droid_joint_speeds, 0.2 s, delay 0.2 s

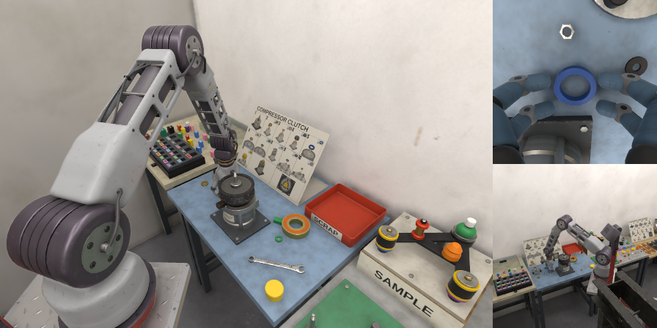R joints 16 56 100 0 24 33, 790 -152 11, 0 0 -100, 66 -75 0, 49, tips 18 -32 131, 18 32 131, -18 32 131, -18 -32 131. Torso joints 479. Base. Camera -16 -313 709, 82 9 -56, 7 -100 -6

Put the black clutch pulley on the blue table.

[0.00, -0.27, 0.08, 0.00, 0.19, -0.38, 0.55, 0.000, -0.025, 0.035, 0.000, 0.027, 0.032, 0.000, 0.021, 0.035, 0.000, -0.026, 0.035, 0.000, 0.000, 0.000, 0.00]
